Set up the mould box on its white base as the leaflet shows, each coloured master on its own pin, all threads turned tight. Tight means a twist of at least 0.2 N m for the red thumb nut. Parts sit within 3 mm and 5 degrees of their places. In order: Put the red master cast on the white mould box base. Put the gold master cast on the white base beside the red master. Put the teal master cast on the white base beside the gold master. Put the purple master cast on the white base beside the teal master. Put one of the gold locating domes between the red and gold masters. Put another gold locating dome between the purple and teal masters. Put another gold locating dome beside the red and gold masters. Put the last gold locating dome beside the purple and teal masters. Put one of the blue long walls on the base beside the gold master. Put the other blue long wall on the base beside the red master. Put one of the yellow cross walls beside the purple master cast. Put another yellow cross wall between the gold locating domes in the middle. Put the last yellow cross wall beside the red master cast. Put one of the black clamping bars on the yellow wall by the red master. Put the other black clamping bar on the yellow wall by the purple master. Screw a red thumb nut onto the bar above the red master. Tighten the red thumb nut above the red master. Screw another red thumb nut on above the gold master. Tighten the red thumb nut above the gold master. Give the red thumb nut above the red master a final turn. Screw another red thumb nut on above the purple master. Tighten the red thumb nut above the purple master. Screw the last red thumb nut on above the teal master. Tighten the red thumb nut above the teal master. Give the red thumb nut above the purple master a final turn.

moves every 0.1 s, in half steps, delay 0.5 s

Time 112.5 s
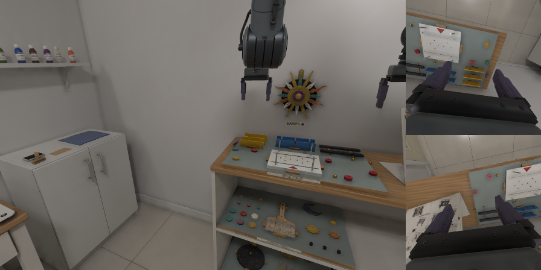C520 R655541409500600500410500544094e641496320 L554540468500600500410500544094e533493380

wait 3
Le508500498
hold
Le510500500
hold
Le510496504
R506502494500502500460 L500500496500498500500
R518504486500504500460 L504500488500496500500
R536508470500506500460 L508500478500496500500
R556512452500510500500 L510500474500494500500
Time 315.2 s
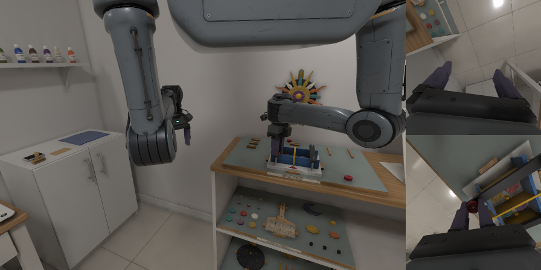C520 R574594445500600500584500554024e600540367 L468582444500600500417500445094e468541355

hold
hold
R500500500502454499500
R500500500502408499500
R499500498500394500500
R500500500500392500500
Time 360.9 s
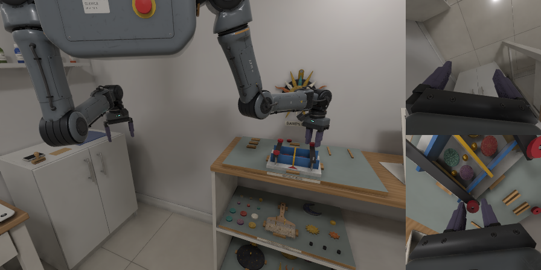C520 R622594463500600500446500584035e542535423 L397582480500600500417500445094e397541391

R500498500500394500500
R500500500500394500500
R501500502501394502500
R500500500501394502500
R500500500500392500500
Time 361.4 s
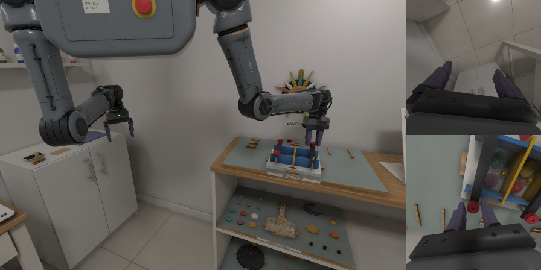C520 R622594463500600500400500496035e542536421 L397582480500600500417500445094e397541391

R500500500500392500500
R500500500500394500500
R502500499500394500500e525490499
R502500499500394500500
R500500500501394502500
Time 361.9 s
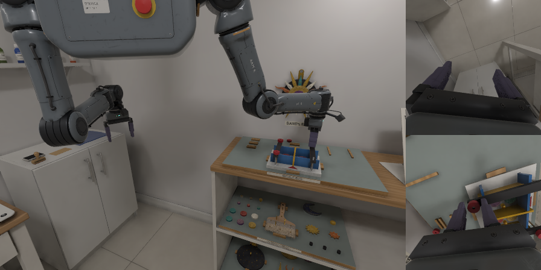C520 R622594463500600500453500412035e546534421 L397582480500600500417500445094e397541391

R500498500500398500465e527484495
R500500500500424500500
R498502501501454502500
R500500500500478500500
hold
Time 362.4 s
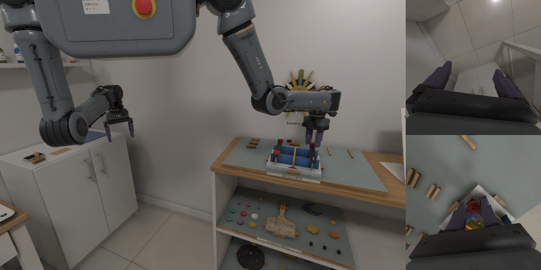C520 R622594463501600500552500415035e553531420 L397582480500600500417500445094e397541391

hold
hold
hold
R501500502500548500500e477512512
R501500502501594502500
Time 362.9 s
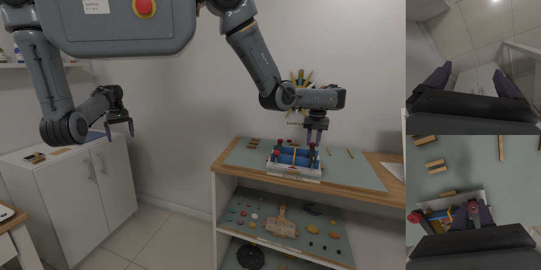C520 R622594463501600500588500452025e558528418 L397582480500600500417500445094e397541391

R498500501500606500500
R500500500500608500500
R500500500500610500500
R500500500500608500500
R498500501500608500500
R498500501500608500500
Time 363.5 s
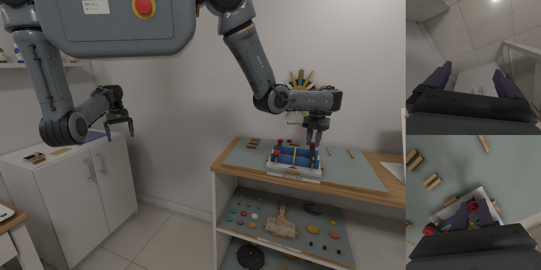C520 R622594463500600500558500418025e554531420 L397582480500600500417500445094e397542391

R498500501502610499500
R498500501502610499500
R500500500500608500500
R500500500500608500500
R498500501502608499500
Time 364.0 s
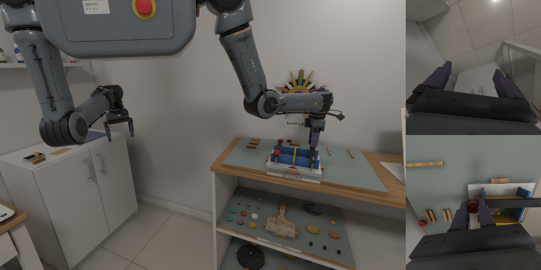C520 R622594463500600500459500409025e547534421 L397582480500600500417500445094e397542391

R498500501502608499500
R498500501500608500500
R498500501501608502500
R498500501501608502500
R498500501501608502500
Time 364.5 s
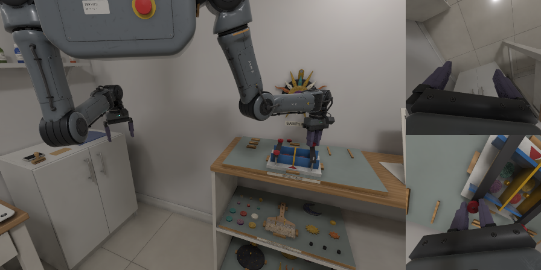C520 R622595463500600500401500489025e543536421 L397582480500600500417500445094e397542391

R498500501501608502500
R498500501501608502500e510490520
R498500501501608502500
R499500503500608500500
R499500503500608500500
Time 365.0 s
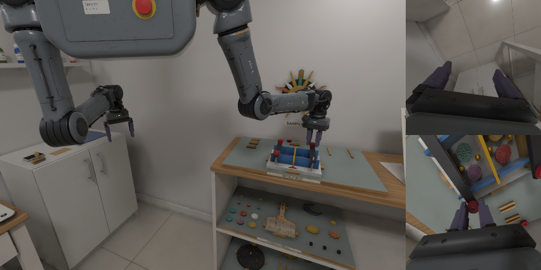C520 R622595463500600500440500580025e542536422 L397582480500600500417500445094e397542391

R499500503502608499500
R499500503502608499500
R498500501502604499510
R498500501501578502500
R499500503501548502500e505494511
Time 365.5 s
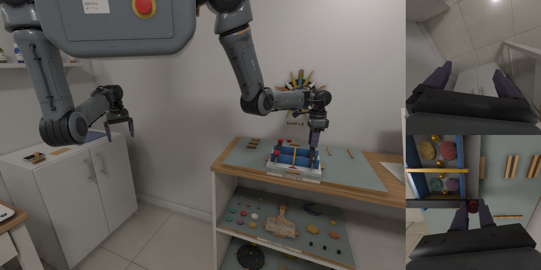C520 R622595463500600500538500592025e545533427 L397582480500600500417500445094e397541391

R499500503500524500500
hold
hold
hold
R501500497
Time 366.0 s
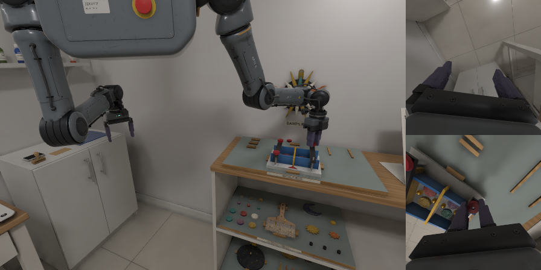C520 R622595463500600500595500530025e548530434 L397582480500600500417500445094e397541391

hold
R500500500
hold
hold
R500482500500498500500
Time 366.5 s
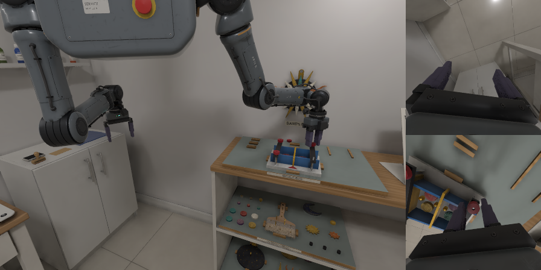C520 R622595463500600500597500524035e548529435 L397582480500600500417500445094e397541391

R500468504499490498500e510508466
R500474523495462496500
R495490545490432495507
R496496561489420493500
R498498565489416490500
R499502564491416489500
R498508565493416488500
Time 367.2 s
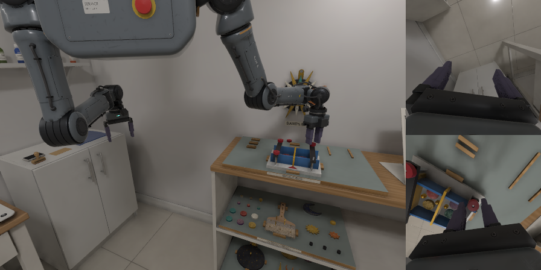C520 R622591464501600500596499527035e549530431 L397582480500600500417500445094e397541391

R499512567496414486500
R499516567499414484500
R499520567502416485500
R497524568503416486500
R497526568505416485500
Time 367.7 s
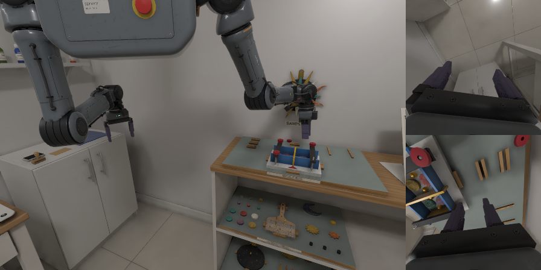C520 R622590479512599493552500585042e548530432 L397582480500600500417500445094e397541391

R496528566508416486500
R493528565512416488500
R492526564513420490500
R493518549510440494500
R496510531507462496500
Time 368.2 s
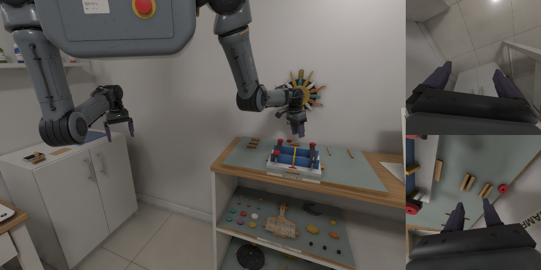C520 R621595498526596507473500596042e541532435 L397582480500600500417500445094e397541391

R498506515505480497500
R499504503503494501500
hold
hold
R503510505
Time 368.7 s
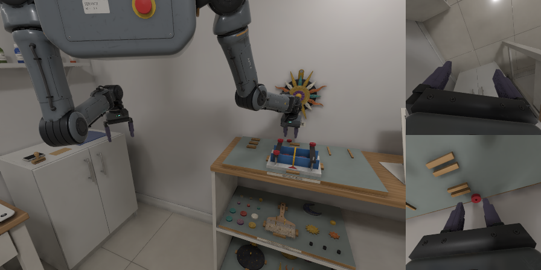C520 R620601515521592533415500553042e542530438 L397582480500600500417500445094e397541391

R507522507
R508526509
R507524507
R504520507
R503514505
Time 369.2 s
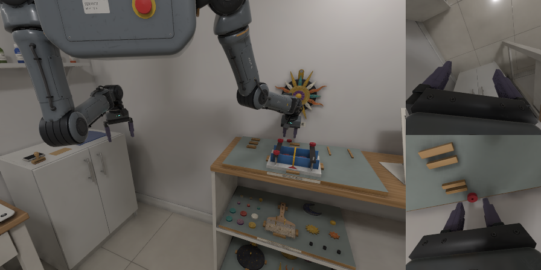C520 R620602517519591536411500546042e544530439 L397582480500600500417500445094e397541391

hold
hold
R500500500500500500460
R500500500500500500460
R501500502500500500460
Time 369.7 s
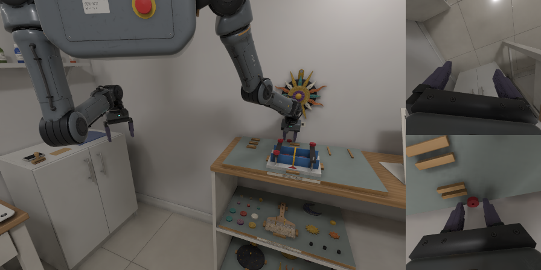C520 R621608519519591536411500546042e548526442 L397582480500600500417500445094e397541391

R500500500
R500498500500500500460
hold
R500498500
R501484497
R500466493
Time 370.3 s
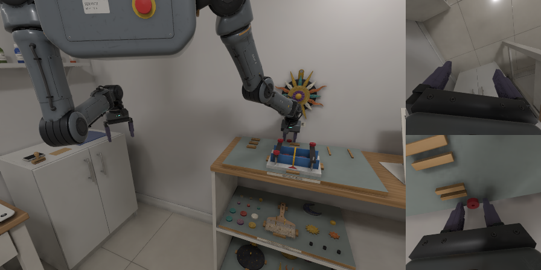C520 R621609520518591536411500546033e549525443 L397582480500600500417500445094e397541391

R495446477
R492430456
R488440430
R486460412
R484480402
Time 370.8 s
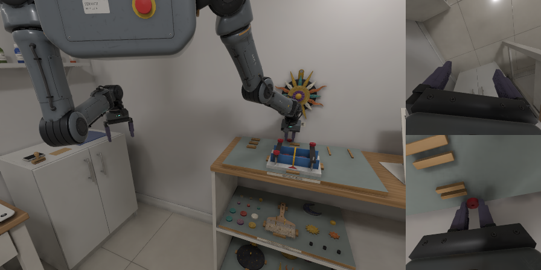C520 R621608519519591536411500546025e548526442 L397582480500600500417500445094e397541391

R484492397
R484496397
R484496397
R483496396
R484496397
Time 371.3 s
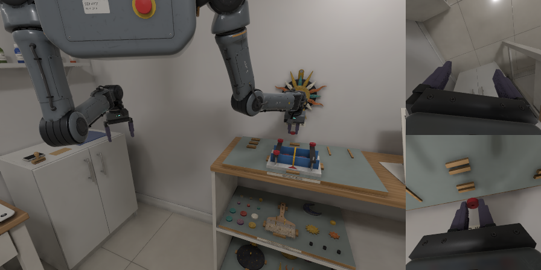C520 R619592505519591537411500546025e536535432 L397582480500600500417500445094e397541391

R484496397
R484496397
R482496398
R482496398
R484496402
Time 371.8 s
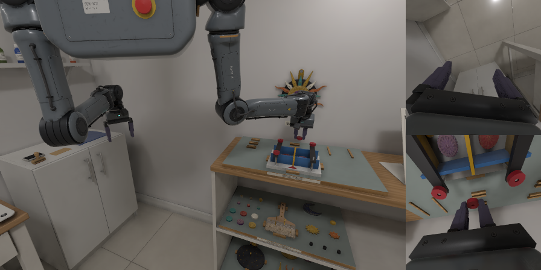C520 R614590476519591536411500546025e520539426 L397582480500600500417500445094e397541391

R483496407
R488498430
R492500456
R496500479
hold
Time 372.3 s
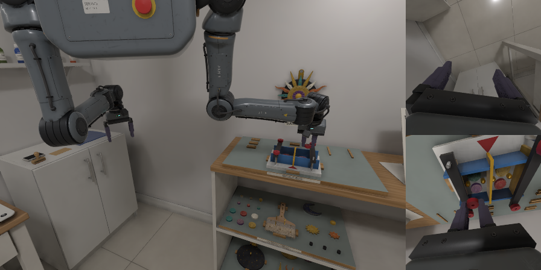C520 R609588448519591537411500546025e514537437 L397582480500600500417500445094e397541391

hold
R498508501
R498514501
R498516501
R501514502499502498500
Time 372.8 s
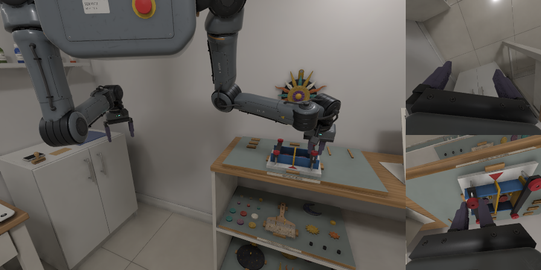C520 R606588431519591536411500546025e520532447 L397582480500600500417500445094e397541391

R500512500
R500512500500500500500
hold
R501504502
hold
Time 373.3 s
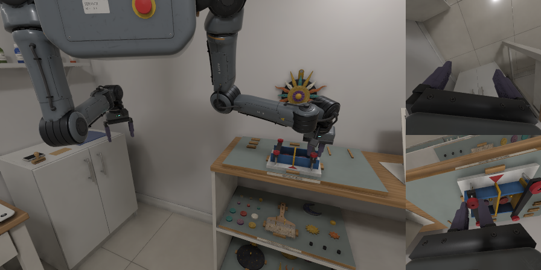C520 R605590431518591536411500546025e519533444 L397582480500600500417500445094e397541391

hold
R500500500
hold
hold
hold
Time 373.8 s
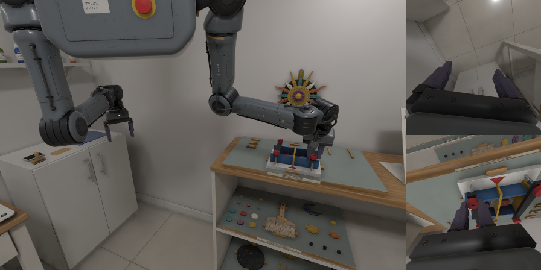C520 R605592431519592536411500546025e517534441 L397582480500600500417500445094e397541391

R500500500500500500512
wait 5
R500500500498500501500
R502502499493500504500
R501506497485500507500
R500506496475500513500
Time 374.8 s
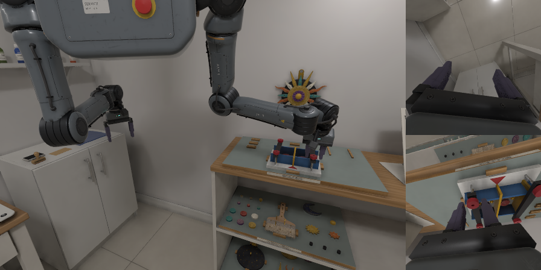C520 R605592431519592536411500546037e517534442 L397582480500600500417500445094e397541391

R495506496468500517500
R498502497466500516500
R497502495469500514500
R498502497477500512500
R499500498486484508500
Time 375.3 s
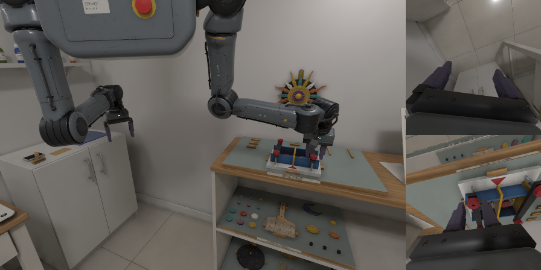C520 R606592431516594530411500546037e515537435 L397582480500600500417500445094e397541391

R500500500495444503500
R500500500500412500500
R500500500500400500500
R500500500500400500500
R500500500500400500500
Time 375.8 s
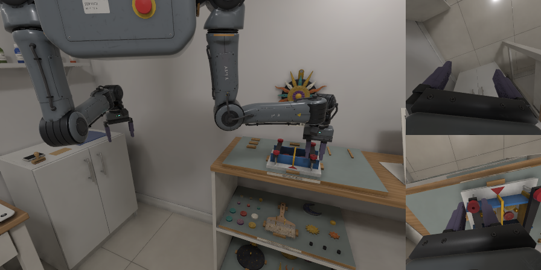C520 R605593430502600502411501546037e518541416 L397582480500600500417500445094e397541391

R500500500500400500500
R500500500501400502500e509496511
R501500502500400500500e502498503
R500500500500400500500e500500500
R500500500498400501500e500500500
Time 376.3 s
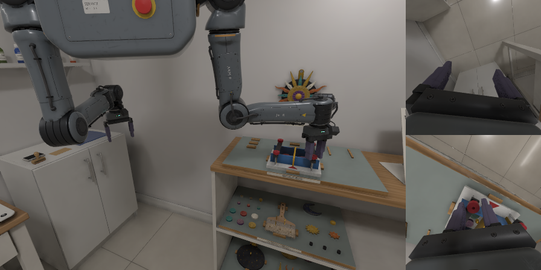C520 R605593429500600500404500471037e522541419 L397582480500600500417500445094e397541391

R500500500500400500500e500500500
R500500500500400500500e498500501
R500500500500400500500e501500502
R500500500500400500500e504498507
R500500500500400500500
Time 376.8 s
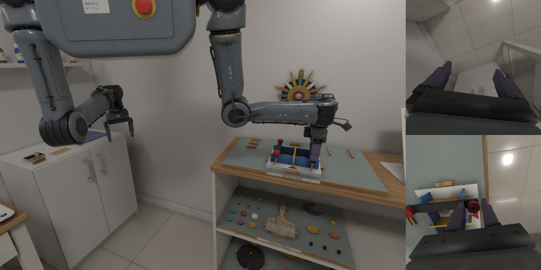C520 R605593429500600500470500405037e525540421 L397582480500600500417500445094e397541391

R500500500500416500463
R500500500500456500500
R500500500500488500500
hold
hold
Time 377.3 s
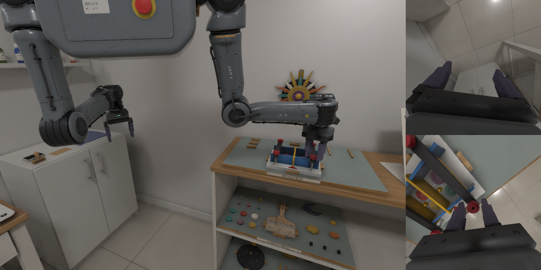C520 R605593429500600500561500421037e525540422 L397582480500600500417500445094e397541391

hold
hold
hold
R500500500500546500500e488504484
R500500500500592500500
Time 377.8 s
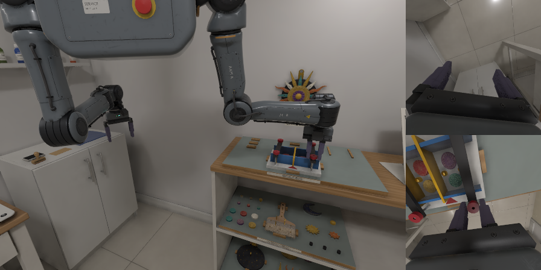C520 R605594429501600500587499451026e527539424 L397582480500600500417500445094e397541391

R500500500500606500500
R500500500500608500500
R500500500500608500500
R500500500500606500500
R500500500500606500500
R500500500500608500500
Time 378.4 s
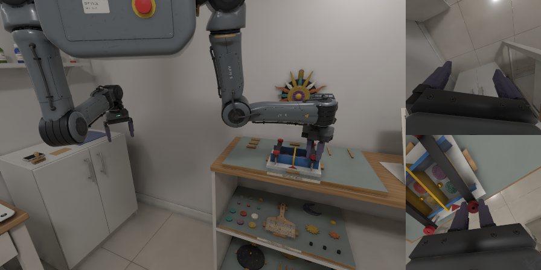C520 R605594429500600500557500418025e525540421 L397582480500600500417500445094e397541391

R500500500500608500500
R500500500500606500500
R500500500499606498500
R500500500499606498500
R500500500500606500500
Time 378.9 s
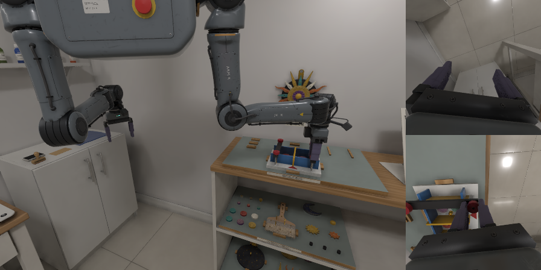C520 R605594429500600500458500409025e520541416 L397582480500600500417500445094e397541391

R500500500502606499500
R500500500499606498500
R500500500500608500500
R500500500500608500500
R500500500500606500500
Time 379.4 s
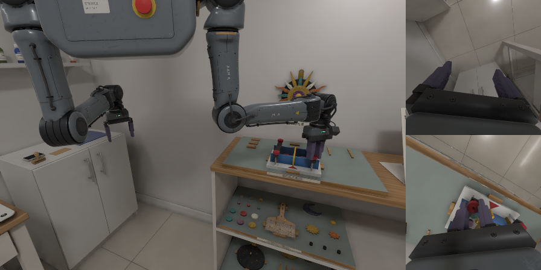C520 R605594429500600500400500500025e517542410 L397582480500600500417500445094e397541391

R500500500500606500500
R500500500500606500500
R500500500500606500500
R500500500500608500500
R500500500500608500500
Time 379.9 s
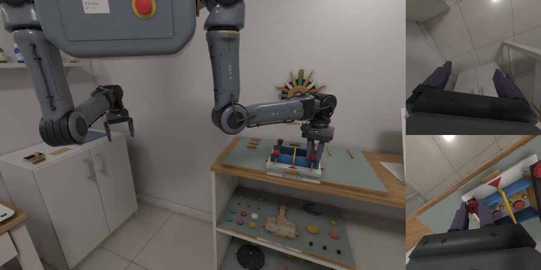C520 R605594429500600500450500586025e517542406 L397582480500600500417500445094e397541391

R500500500500606500500
R500500500500606500500
R500500500500602500510
R500500500500576500500
R500500500500546500500
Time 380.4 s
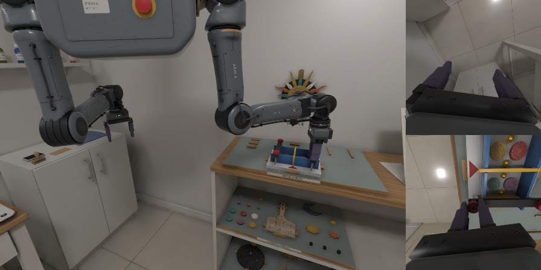C520 R605594429500600500540500592025e520542404 L397582480500600500417500445094e397541391

R500500500500522500500
hold
hold
hold
hold
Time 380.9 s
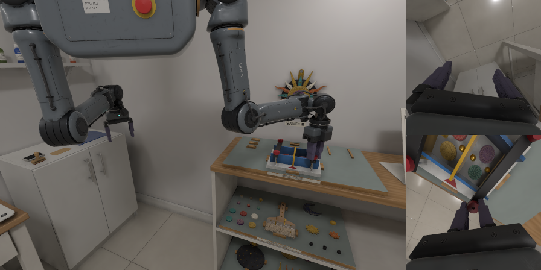C520 R605594429500600500597500526025e525541401 L397582480500600500417500445094e397541391

R500500500500454500500
R500500500500408500500
R498500501500394500500
R498500501500394500500
R500500500500392500500
R502500499500392500500
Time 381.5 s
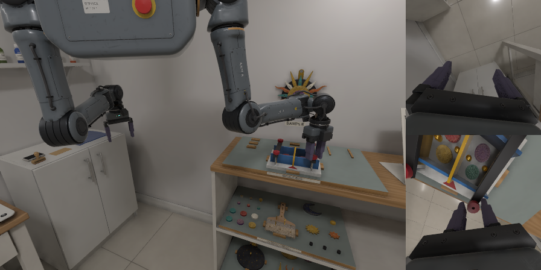C520 R605594429500600500596500528035e526541401 L397582480500600500417500445094e397541391

R500500500500394500500
R501500502500394500500
R500500500500394500500
R500500500500394500500
R500500500500394500500
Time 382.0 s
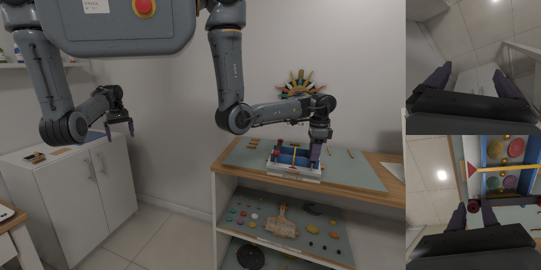C520 R605594429500600500526500597035e520541403 L397582480500600500417500445094e397541391

R500500500500392500500
R500500500500392500500
R500500500500394500500
R500500500500394500500
R500500500500394500500
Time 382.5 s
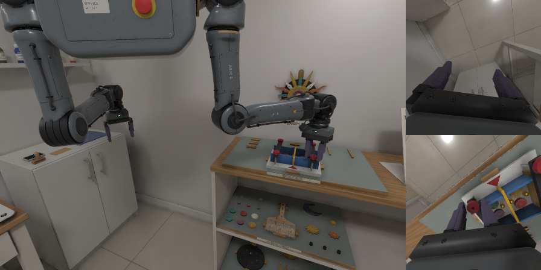C520 R605594430500600500430500572035e517542407 L397582480500600500417500445094e397541391

R500500500500394500500
R502500499500392500500
R500500500500392500500
R500500500498394501500
R500500500498394501500
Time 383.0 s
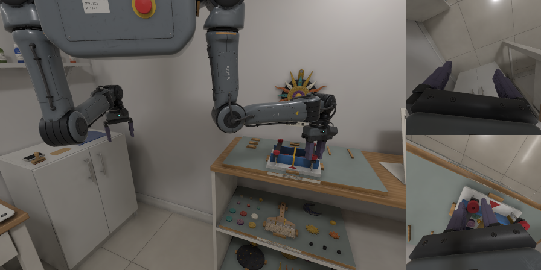C520 R604594430500600500403500476035e517542411 L397582480500600500417500445094e397541391

R502500499501394502500
R500500500501394502500
R501498502500394500500
R500500500500394500500
R500500500500398500465e514496515
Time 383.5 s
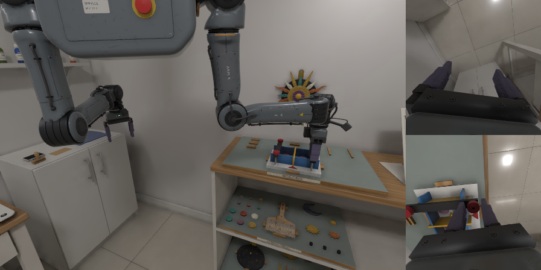C520 R605594430501600499472499404035e520541415 L397582480500600500417500445094e397541391

R500500500498424501500
R500500500498454501500
R500500500500478500500
hold
hold
